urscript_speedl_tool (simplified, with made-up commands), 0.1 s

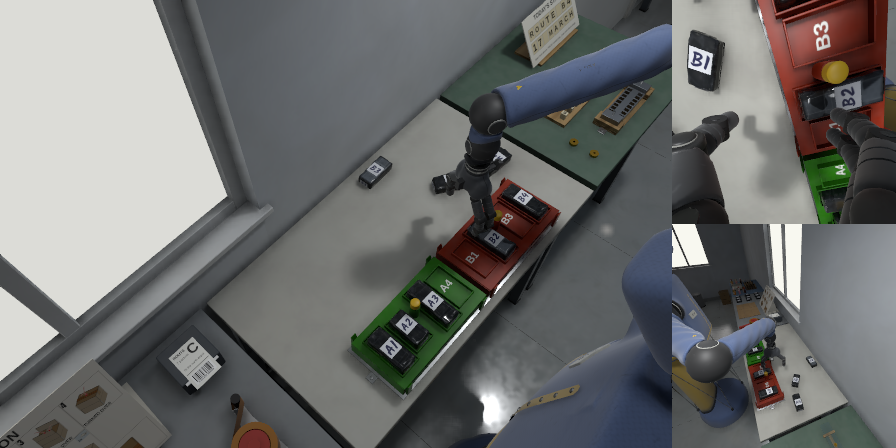R 278 1276 847, -1 100 -1, 46 0 -89, 121, tips 0 -72 177, 15 71 178, -15 71 178. Base. Camera 1402, -5 84 54, 100 6 0

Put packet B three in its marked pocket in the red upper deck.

speedl(in_tool([-0.121, -0.250, 0.027, 0.10, -0.07, 1.00]), a=5)
rq_move(54)
set_thumb([0.000, 0.043, 0.000])
set_index([0.000, -0.045, 0.000])
set_middle([0.000, -0.046, -0.001])
set_base([0.000, 0.000, 0.00])
